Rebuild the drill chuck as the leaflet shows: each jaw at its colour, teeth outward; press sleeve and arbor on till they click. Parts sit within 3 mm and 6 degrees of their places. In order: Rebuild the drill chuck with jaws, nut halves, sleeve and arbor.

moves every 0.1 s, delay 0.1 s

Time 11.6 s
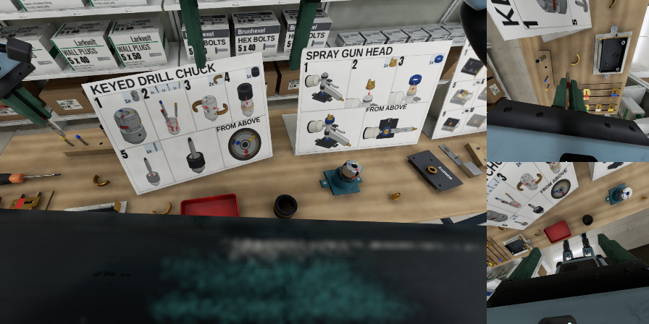C556 R502537315500600501600500496110e570517305 L399572327500600505483505402007e372496256

L542460499
L535469501500500499500e515486505
L525478502e505497506
L512489501e500502505
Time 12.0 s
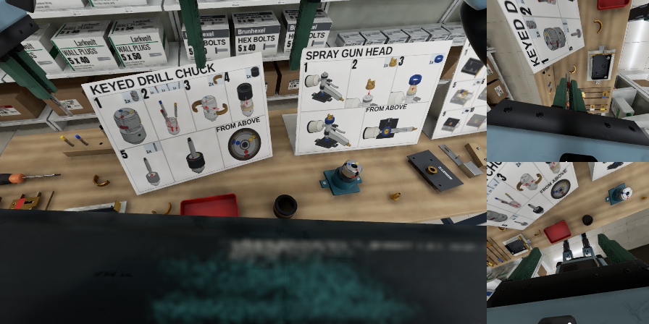C556 R502537314500600500600500496110e569517305 L415557326500600504483504402007e379487256

Le500501502
hold
hold
hold
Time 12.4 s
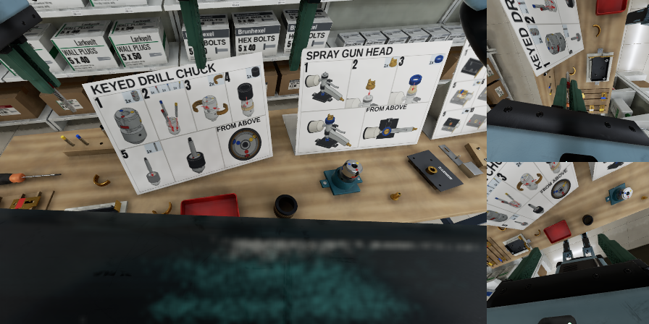C556 R502537315500600501600500496110e570517305 L417555326501600504483504402007e379488257

B499498497
L500500500 B498494492
B497490486
B495486481
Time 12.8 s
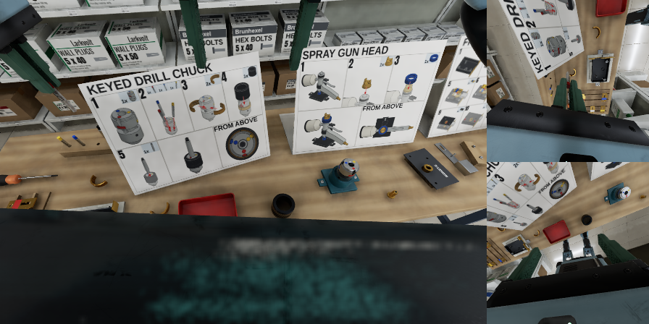C556 R502537315500600501600500496110e569517305 L417555326501600504483504402007e379488257

B494482476
B492478472
B491475467
B490473463
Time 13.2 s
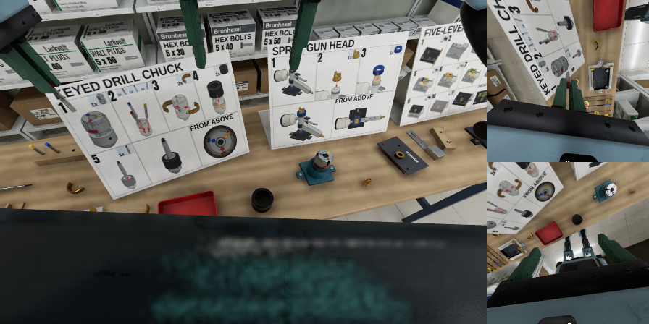C556 R502537315500600501600500496110e568517306 L417555326501600504483504402007e378487256

B489470459
B488468456
B488466454
B487464451
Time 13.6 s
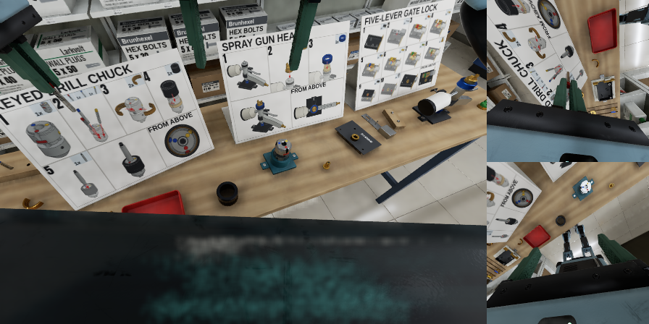C556 R502537315500600501600500496110e566517307 L417555326501600504483504402007e377487256

B486463450
B486463450
B486464450
B487464450
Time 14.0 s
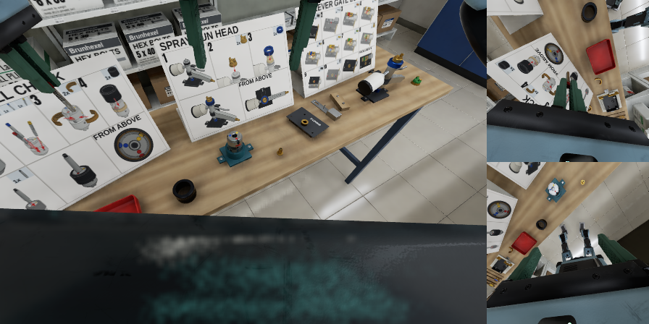C556 R502537315500600501600500496110e566517307 L417555326501600504483504402007e377487256

B487465452
B488467454
B488468456
B489470459
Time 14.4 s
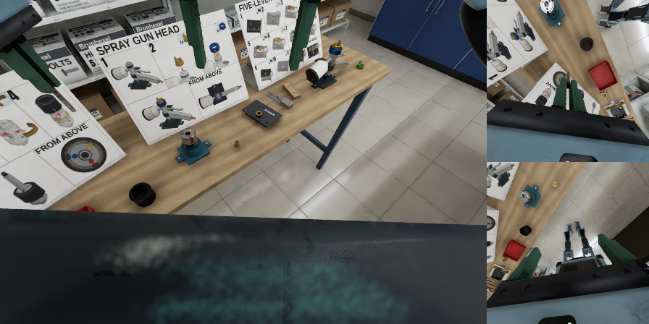C556 R502537315500600501600500496110e566517307 L417555326501600504483504402007e377487256

B490472463
B491475467
B493479471
B494483476
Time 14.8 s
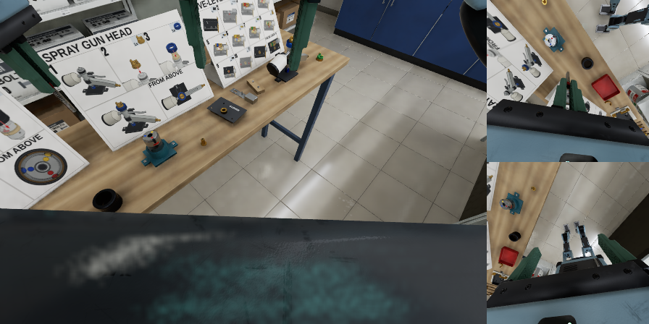C556 R502537315500600501600500496110e567517306 L417555326500600504483504402007e378487256

B495486481
B497490487
B498495492
hold
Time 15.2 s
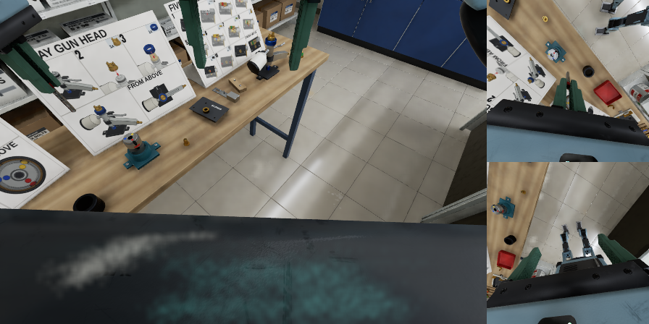C556 R502537315500600501600500496110e569517306 L417555326501600504483504402007e379487257

hold
hold
hold
hold
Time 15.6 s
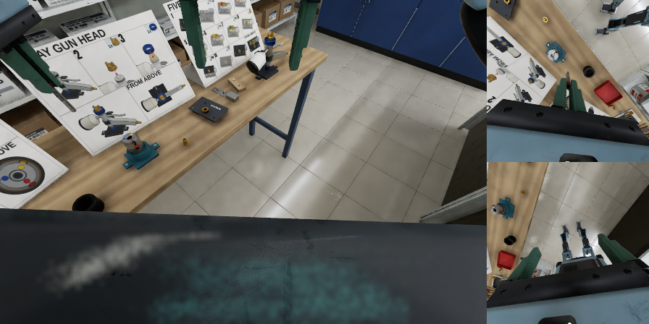C556 R502537315500600501600500496110e570517305 L417555326501600504483505402007e380488257

L505513506502491502500e505499508
L509529512503480504500e507503519
L512540516505473504500e507509528
L514545519507469504500e508513533
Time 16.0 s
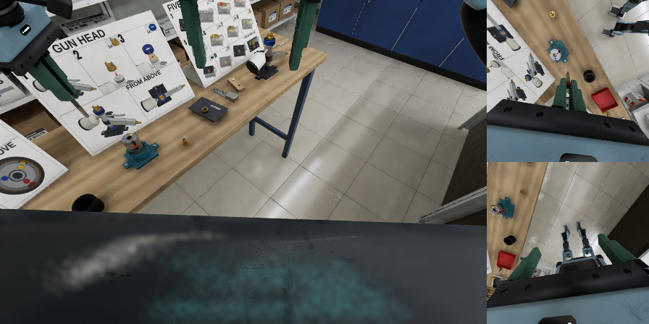C556 R502537314500600501600500496110e570517305 L419563330496600507503507400007e381488262

L513546519508468504500e509518536
L511546517508470504500e508522535
L505536512507479502500e503520524
L500524507505487501500e499516514
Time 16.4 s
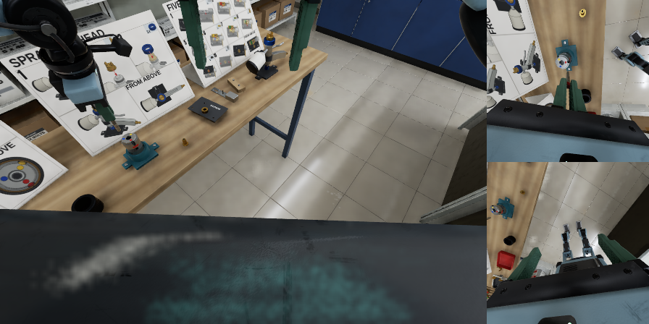C556 R502537314500600500600500496110e570517305 L425583337485598513545518413007e385495277

L499512503503494500500e497510506
L499505500501498500500e498505502
Le498503500
L500499500
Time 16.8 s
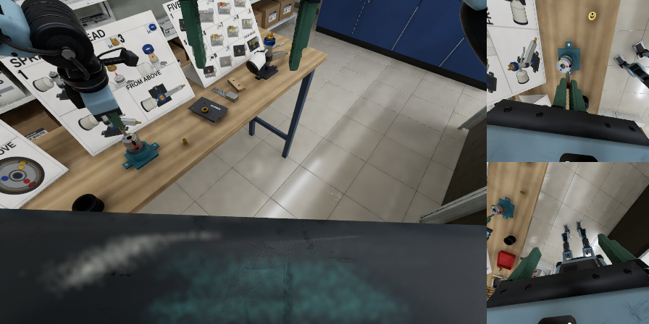C556 R502537314500600501600500496110e570517305 L424588338484597515552522418007e385500281

hold
hold
hold
hold
L502511501e500507506
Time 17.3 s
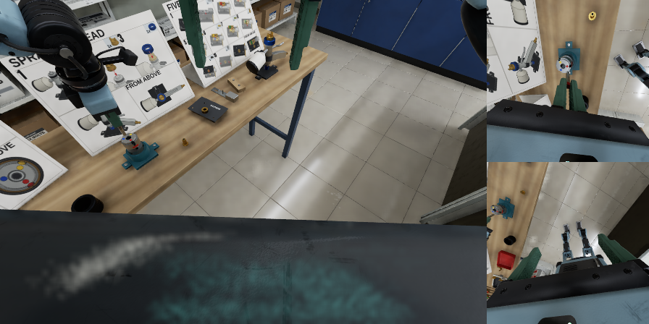C556 R502537314500600501600500496110e570516305 L424587338484597516552522418007e384500280

L504521502e499516512
L502520503499500500500e499515511
L500515502
L499510502
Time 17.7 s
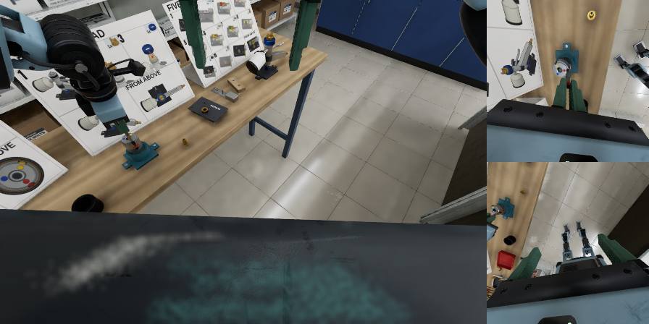C556 R502537314500600500600500496110e570517305 L425594338484598514552521417007e384505284

L499510502
L498514502
L497516502
L497517503
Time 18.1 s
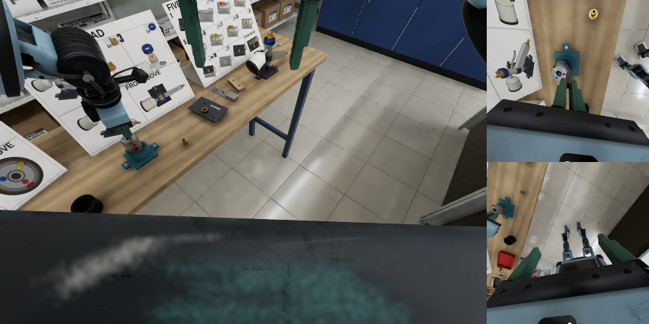C556 R502537314500600501600500496110e570516305 L425599339484598514552521417007e385507286

L497517503
L497516502
L497515502
L498509501
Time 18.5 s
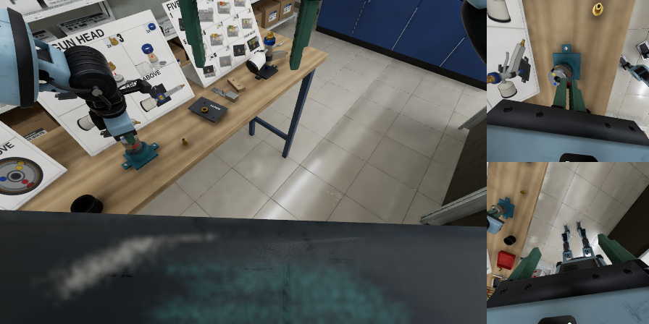C556 R502537314500600501600500496110e570516305 L424606340484598514552521417007e386510288

hold
L500500500
hold
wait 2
L500500500500500500510
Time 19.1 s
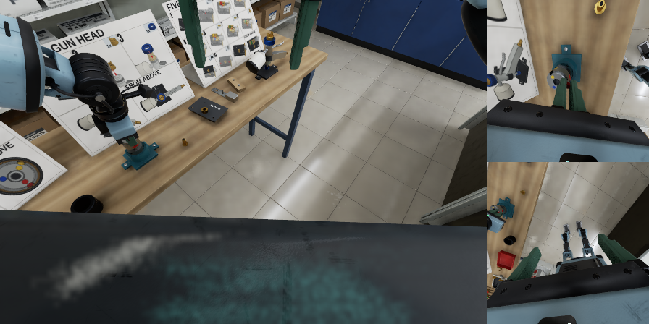C556 R502537314500600501600500496110e570516305 L423609341484598514552521417007e386511289

L500500500500500500509
hold
hold
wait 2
L502487498
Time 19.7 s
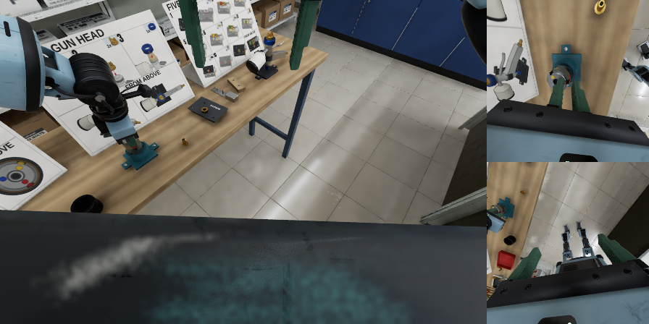C556 R502537314500600501600500496110e570516305 L423609341484598514552521417016e386512289

L504474493
L505469482
L504470470e486486477
L503470461e482488472
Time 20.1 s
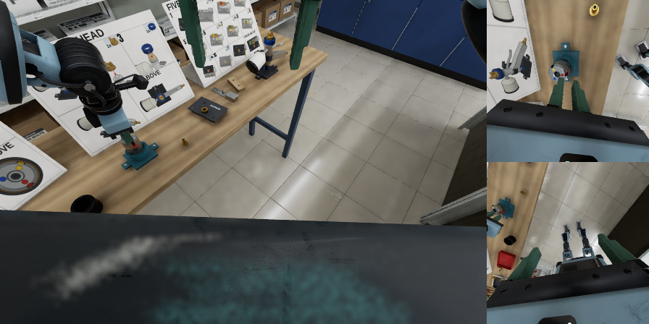C556 R502537314500600501600500496110e570516305 L424600337484598515552521417016e384507284

Re501497498 L503471457e482488469
L503478462e485492474
L502486472
L501489487
